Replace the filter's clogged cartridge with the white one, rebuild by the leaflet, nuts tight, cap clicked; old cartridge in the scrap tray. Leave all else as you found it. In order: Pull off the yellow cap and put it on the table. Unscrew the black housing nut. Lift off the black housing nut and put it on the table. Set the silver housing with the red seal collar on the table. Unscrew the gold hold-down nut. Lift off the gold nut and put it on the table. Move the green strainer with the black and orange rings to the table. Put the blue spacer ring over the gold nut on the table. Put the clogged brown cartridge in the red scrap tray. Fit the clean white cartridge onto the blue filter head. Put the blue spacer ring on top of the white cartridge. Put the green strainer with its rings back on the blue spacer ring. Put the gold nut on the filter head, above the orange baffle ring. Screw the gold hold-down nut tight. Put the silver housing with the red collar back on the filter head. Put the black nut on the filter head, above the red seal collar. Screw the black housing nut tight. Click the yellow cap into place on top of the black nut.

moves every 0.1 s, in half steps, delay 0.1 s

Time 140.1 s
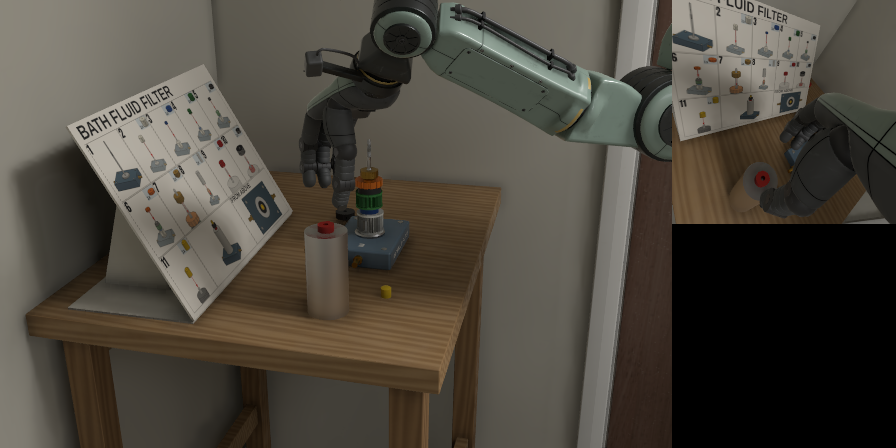C521 R495587500487599495463500593072t519510648i527601650m505602650r484602645e596562491

R499518496
R500504500
hold
hold
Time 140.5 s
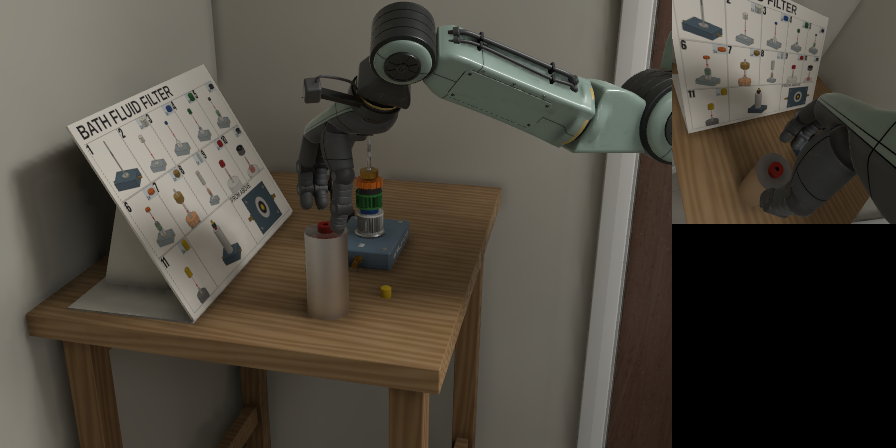C521 R494592498487599495462500593072t519510648i527601650m505602650r484602645e598562490

R501512501
R501528501
R501536501
R500536500
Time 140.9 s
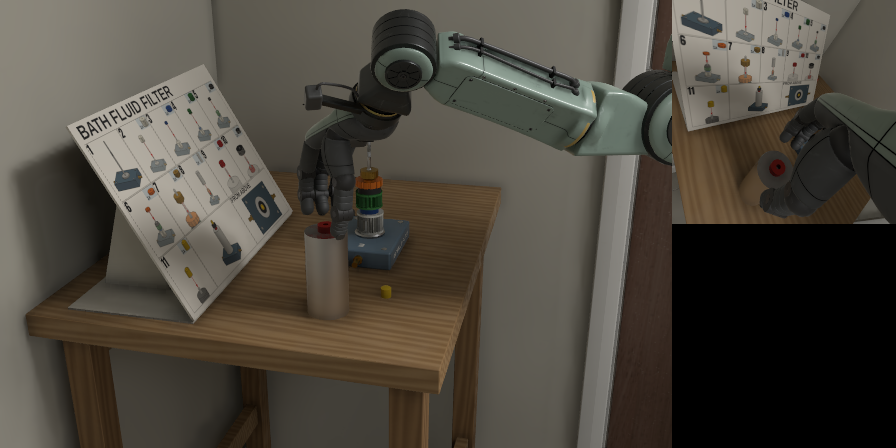C521 R494595498487599494462500593072t519510648i527601650m505602650r484602645e599563490

R500526500
R500516500t500504500i500498500m500498500r500498500
Rt500508500i500495500m500495500r500495500
R500504500t500510500i500491500m500492500r500491500
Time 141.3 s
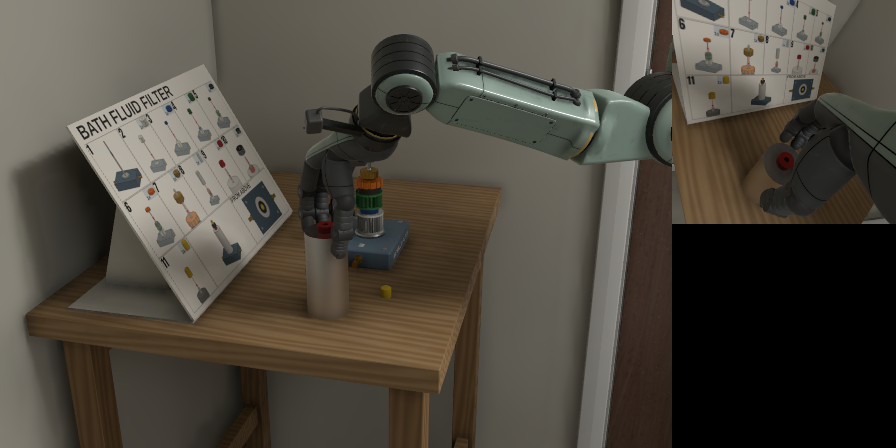C521 R494601498487599494462500593071t519511648i527601650m505602650r484602645e600563491

Rt500511500i500490500m500490500r500490500
R500502500t500509500i500490500m500489500r500489500
Rt501500500i500501500m500502500r500497500
Rt501508499i500497499m501503500
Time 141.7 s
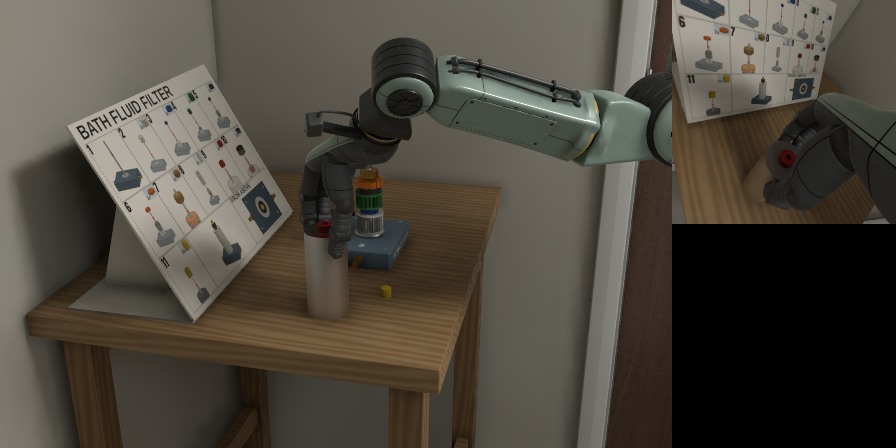C521 R494602498487599494462500593051t519521649i527591650m505590650r484590645e600564491

Rt501518497i500493499m501500499
Rt501520496i500489498m500496499
R501500501t501521496i499484498m500492499
Rr500496500
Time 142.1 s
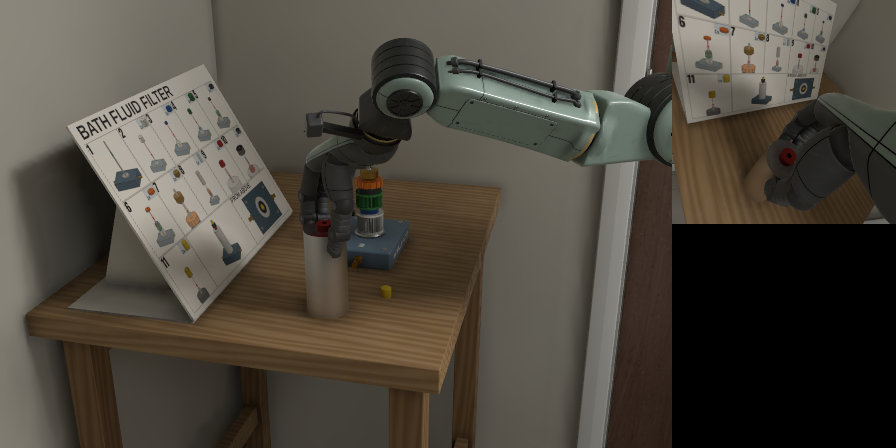C521 R494602498487599494462500593049t519524648i528593650m505592649r484590645e600564491

R500490503i499483497
R501472504t502521496r500496500
R504446513500494503500
R511426530500484500500
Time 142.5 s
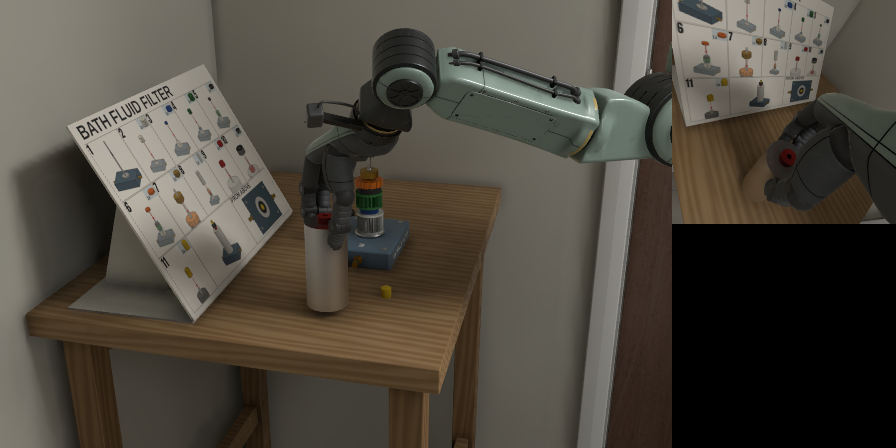C521 R494598499487599494461500592049t519523648i527592650m505591650r484586645e600564491

R516418548500476500500
R519418561500472500500
R523420568500470500500
R523422571500468500500
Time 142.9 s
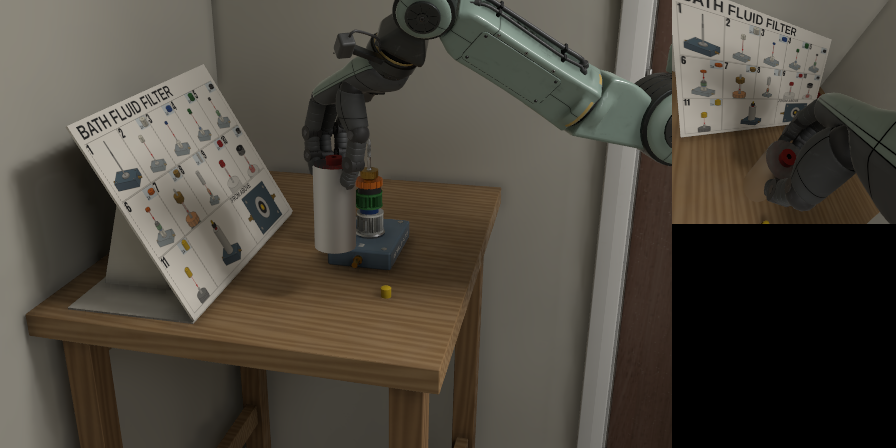C521 R498580510487599492445500583049t519523648i527591650m505591650r484586645e601565496

R523426571500466500500
R523428573501464499500
R526432576501464499500
R526436576500464500500
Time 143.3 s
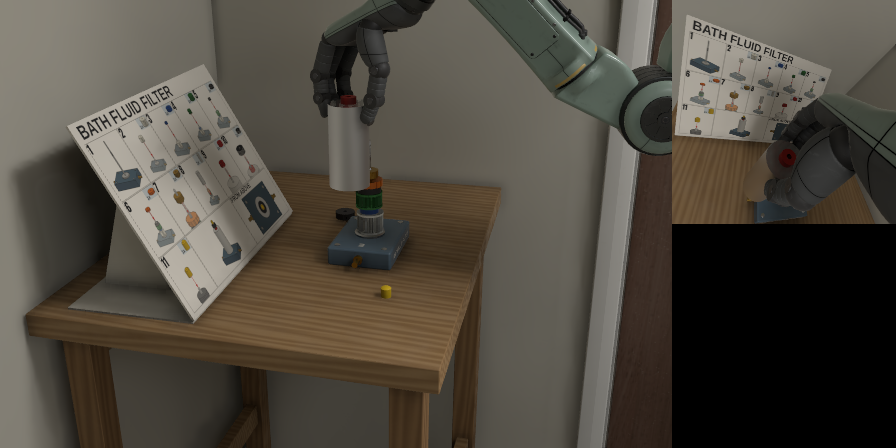C521 R504564526490599489424500565049t519523648i527591650m505591650r484586645e600564505

R524442575500464500500
R523452573500466500500
R521466565500472500500
R516486548500478500500
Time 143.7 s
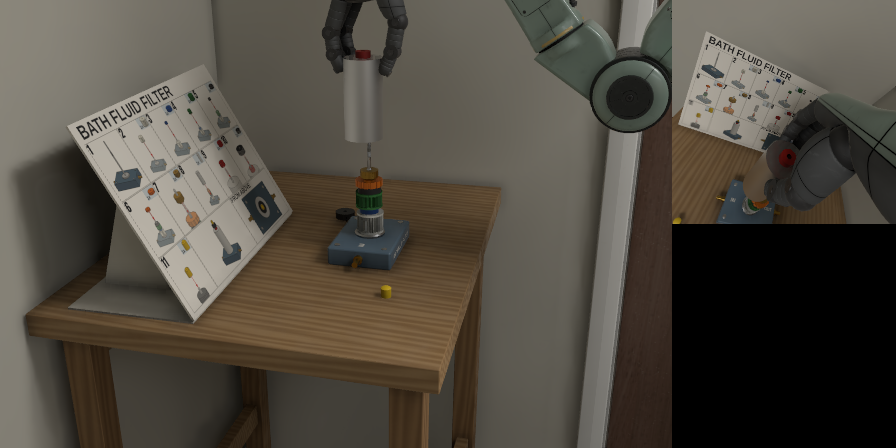C521 R509552542493599487410499543049t519523648i527591650m505591650r484586645e597560518

R511510530500486500500
R505532514500494500500
R501554504500498500500
R501570501
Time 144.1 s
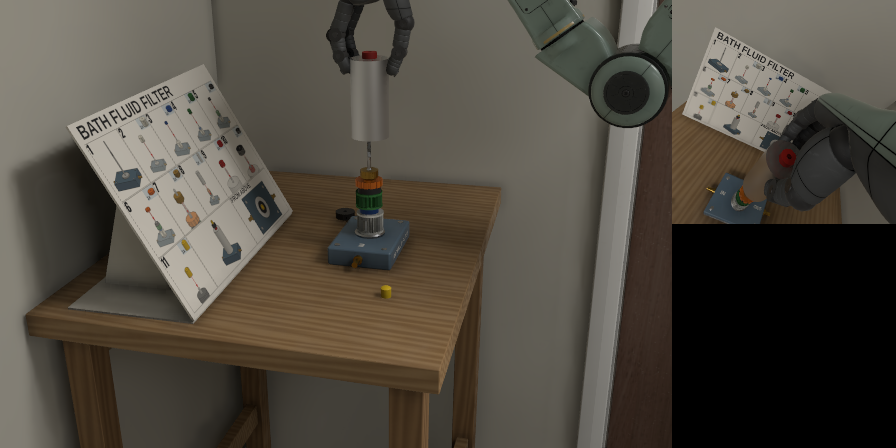C521 R511557548494599486406499534049t519523648i527591650m505591650r484586645e599560524

R500568500
R500550500
R501528499
R501510499
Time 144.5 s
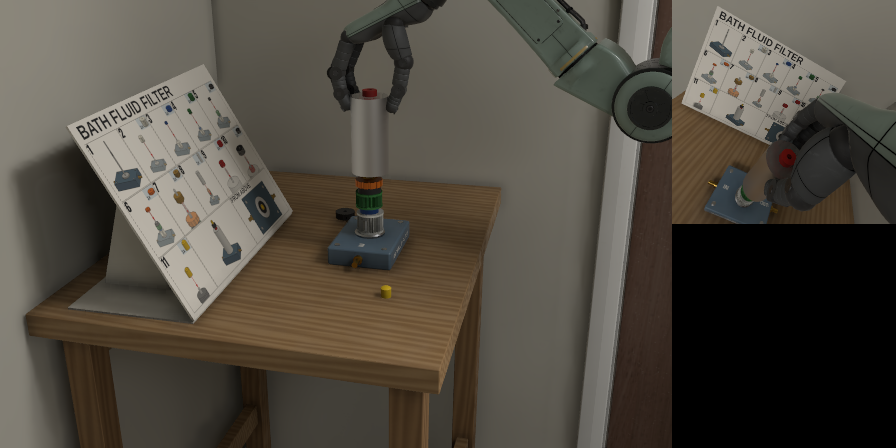C521 R511570548495599486406500534049t519523648i527591650m505591650r484586645e606565520

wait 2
R500498500
hold
R499500499
R499500496503500500500
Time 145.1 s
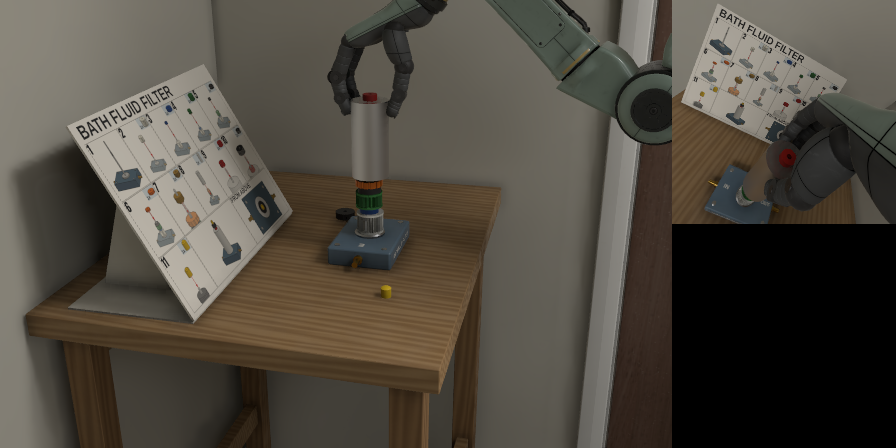C521 R511571548494599486406499534049t519523648i527591650m505591650r484586645e607565520

R499512496506500500500
R499530499
R500544500
R501550499
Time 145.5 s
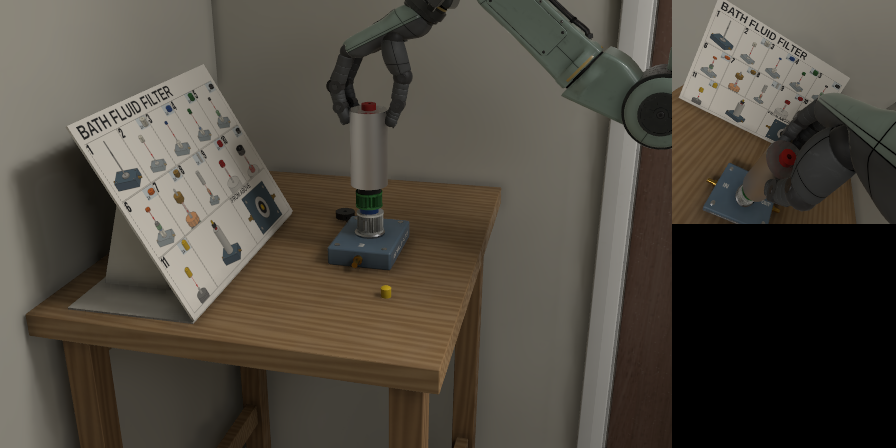C521 R510575548494599489406498534049t519523648i527591650m505591650r484586645e608566518

R501546499
R500532500
R500518500
R501508501
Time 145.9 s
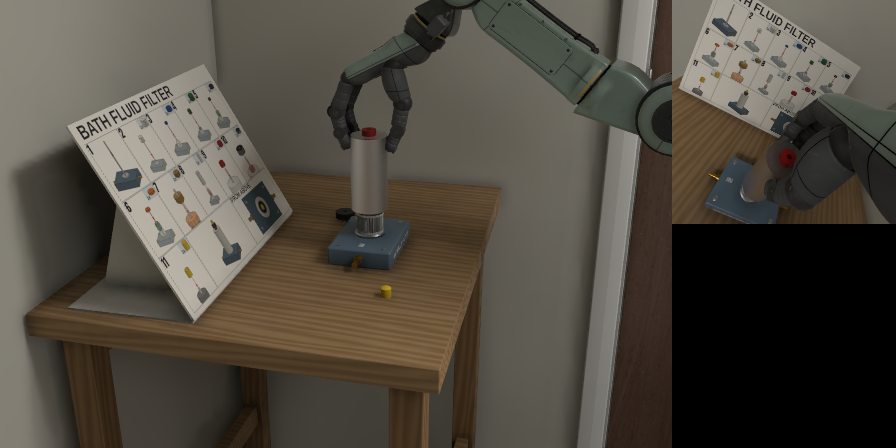C521 R510584548494599489406499534049t519523648i527591650m505591650r484586645e613568516

R501506501
R500508500
R501514499
R501522499
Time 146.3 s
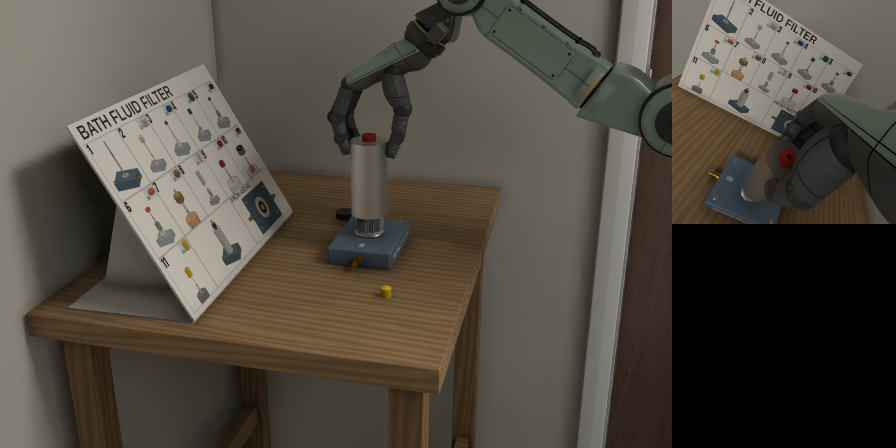C521 R510587548494599489406498534049t519523648i527591650m505591650r484586645e614569516

R500528500
R500528500
R500524500t501511498i500492499m500497499
R501516499t500499500i500499500m500499500
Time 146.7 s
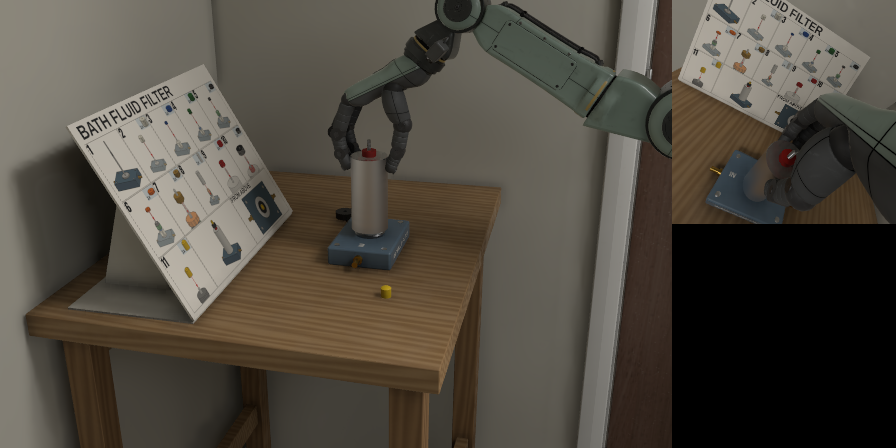C521 R511593548494599489406499534049t519523648i527591650m505591650r484586645e616569515

R501508499i500501500m500501500r500501500
R500504500
Rt501500500i500501500m500501500r500502500
Rt500499500i500501500m500502500r500502500
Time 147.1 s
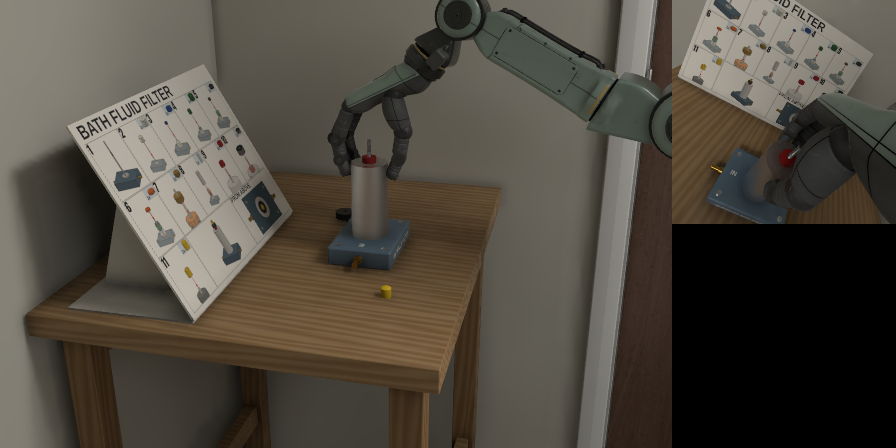C521 R510595548494599489406498534052t519521649i528593650m505592650r484586645e617570514

Rt500495500i500505500m500505500r500506500
Rt500490500i500509500m500508500r500512500
Rt500490500m500508500r500513500
Rt500494500i500504500m500505500
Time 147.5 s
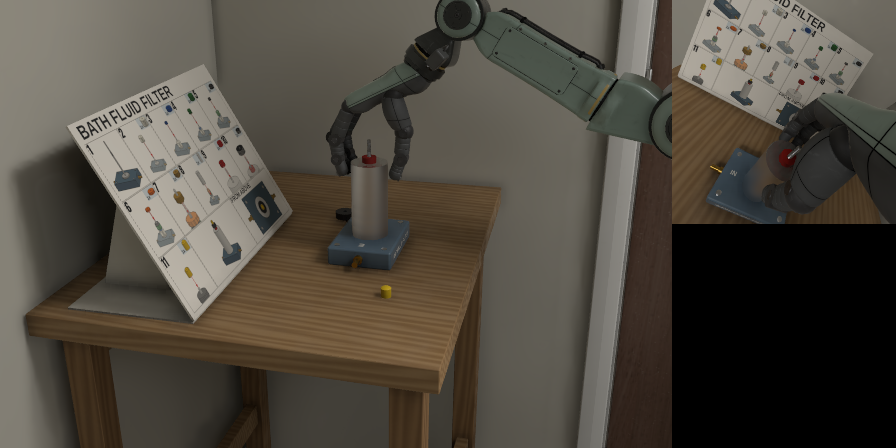C521 R510595548494599489406498534066t519514649i528600650m505599650r484596645e617570514

Rt500498500i499500500m500502500
R501494499i500499500
R501476499
R500456500
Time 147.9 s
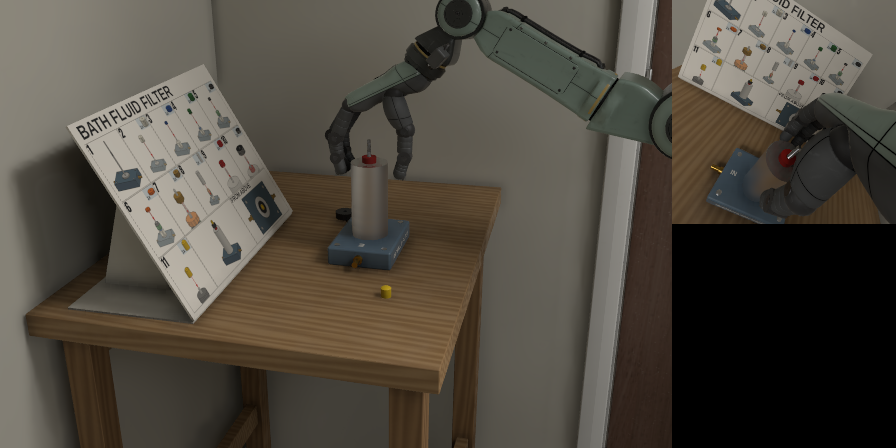C521 R511594548494599489406498534072t519510649i527602650m505602650r484602645e617570514

R498444504
R497448511
R490468528501498499500
R485496546504498496500
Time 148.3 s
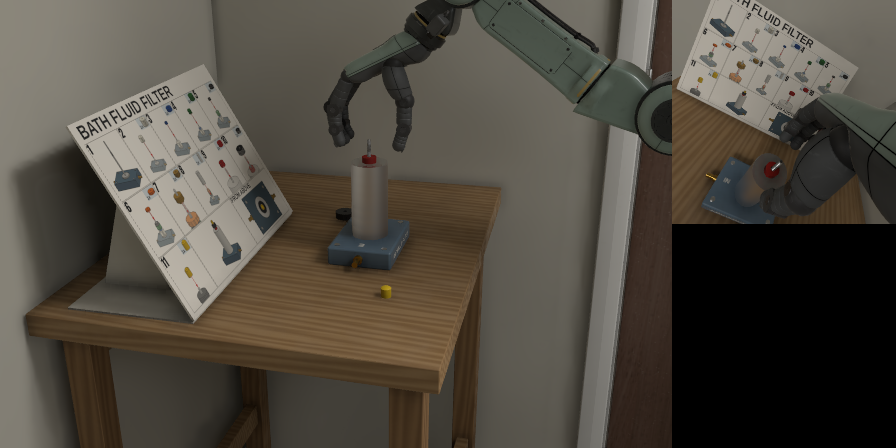C521 R510583549494599489406498534072t519510649i528602650m505602650r484602645e612568517

R481522566507498496500
R477542577507498496500t500503500i500498500m500498500r500498500
R479560578507500496500t500506500i500495500m500494500r500494500
R479570575507500499500t500509500i500492500m500491500r500491500
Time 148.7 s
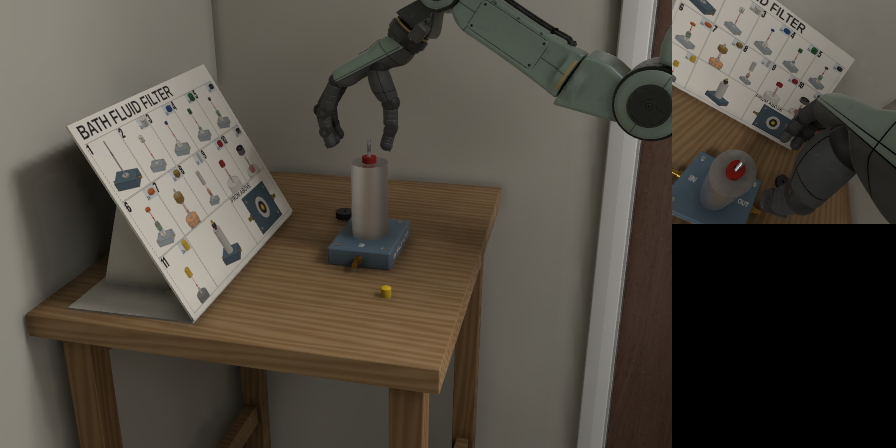C521 R506589564498600493405500532070t519512649i528600650m505601650r484601645e607565523

R481576568507498499500t500510500i500490500m500490500r500490500
R482580561507498499500t500501500i500499500m500499500r500495500
R486584550507500499500t500506499i500496499m500498499r500495500
R491582538t500499500i500497500m500498500r500499500
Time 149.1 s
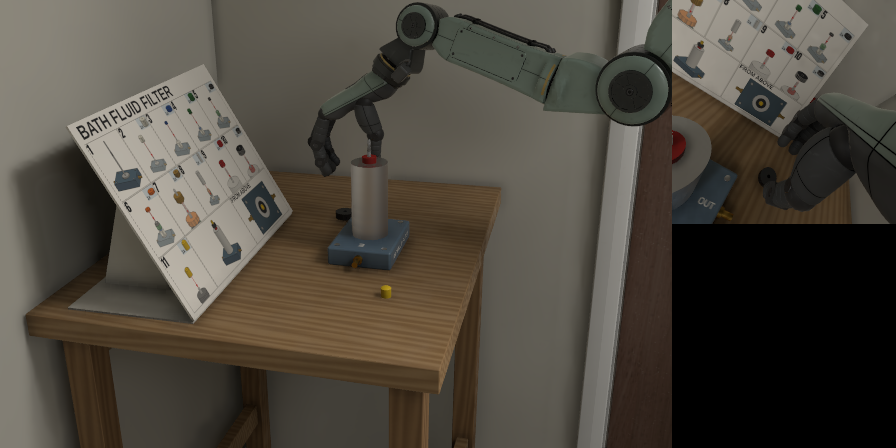C521 R502606579500600497405501531054t519519649i528593650m505593650r484591645e603561529

R495566521504500502500t500503500i500495500m500495500r500498500
R497548508504500502500t500502500i500499500m501500500
R500524503t501513498i500495499m500498499
Rt500501500i500499500m500498500
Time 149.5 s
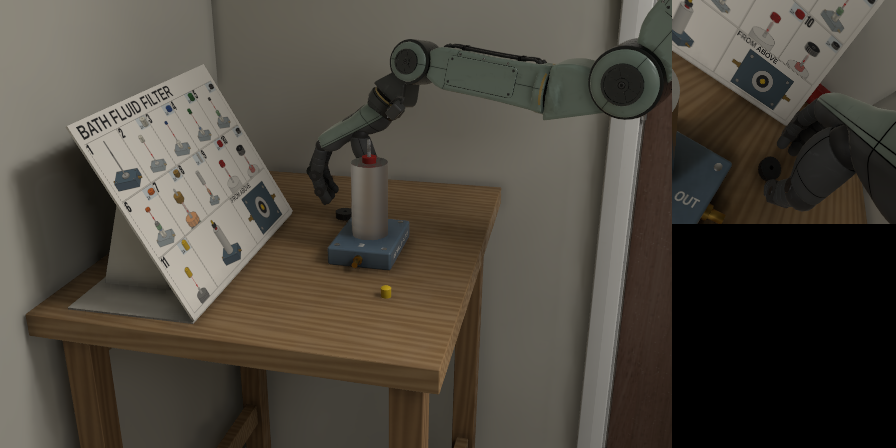C521 R500619584501600499405501531047t519523648i528588650m505590650r484589645e601559531

Rt500500501m500500501
Rt500506500i500496500m500497500
R499504499t500499500i500501500m500499500
R499518499t500497500
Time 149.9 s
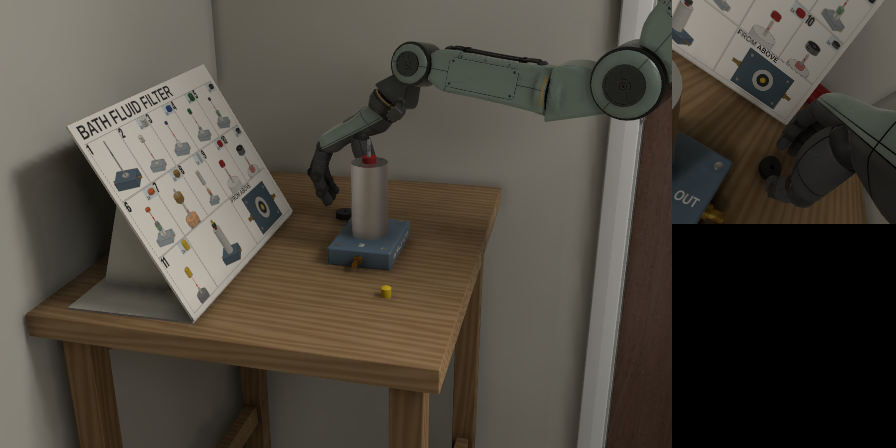C521 R500619584500600500405500531037t520530648i527585650m505587650r484589645e602560531

R501528499
R501524499
R500514500t500501500i500498500m500498500r500498500
R500506500t500505500i500495500m500495500r500494500
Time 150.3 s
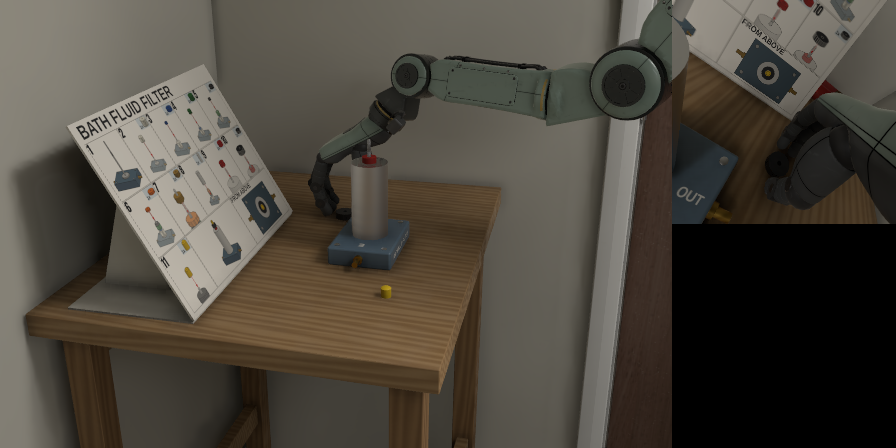C521 R501624583500600500405500531043t519525648i528588650m505587650r484589645e602560531

R500504500t500509500i500492500m500492500r500491500
R500504500t500511500i500490500m500490500r500490500
Rt500501500i499500500m500499500r500495500
Rt501504499i500498499m500501499r500497500
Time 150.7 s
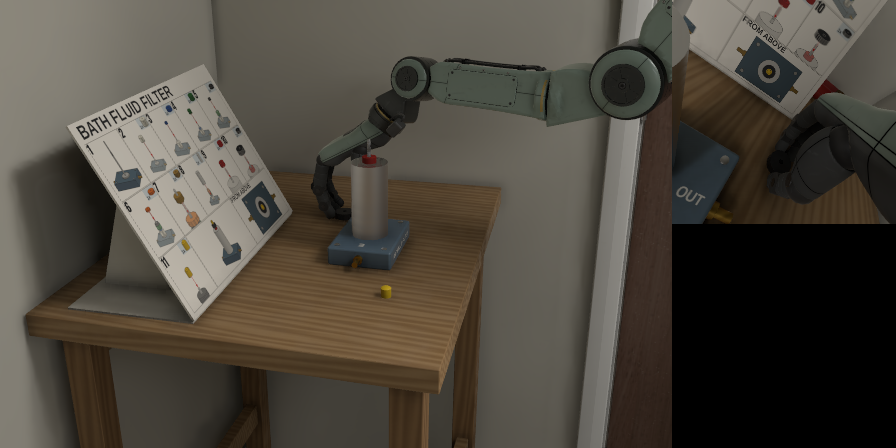C521 R500625584500600500405500531028t519532649i528581650m505578650r484578645e601559531

Rt501510497i500495498m500500499
Rt501513497i500492498
Rt501511497
R500496500t501509498i499491498m500497499r500498500
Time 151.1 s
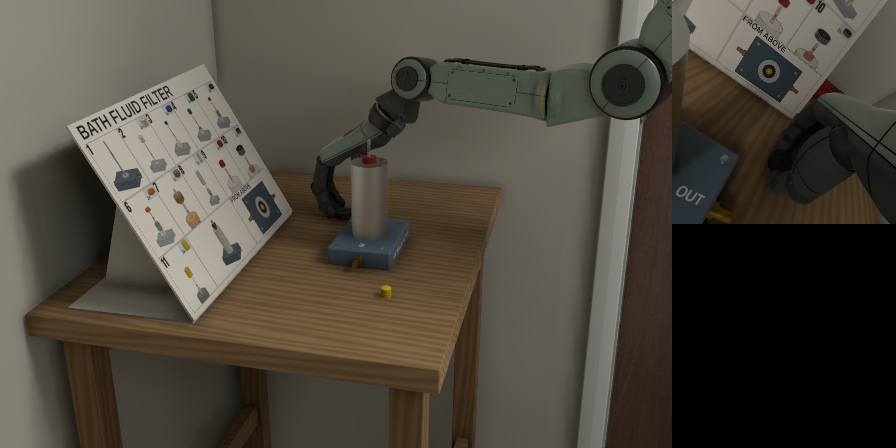C521 R500625584500600500405500531026t519535648i528581650m505579649r484577645e602559531

R501480499
R500456497
R502430490t502509498m500498500
R507412481t502511498i500491498
